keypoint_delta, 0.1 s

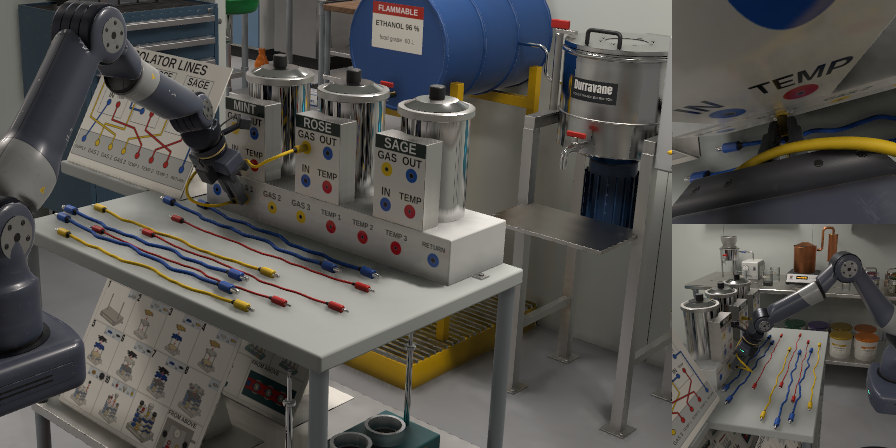R -182 655 2097, 36 85 38, 73 0 -68, 13. Base. Camera 703, 1 32 95, 100 -2 0

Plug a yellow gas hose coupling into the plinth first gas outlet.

R500500500509500491490500509
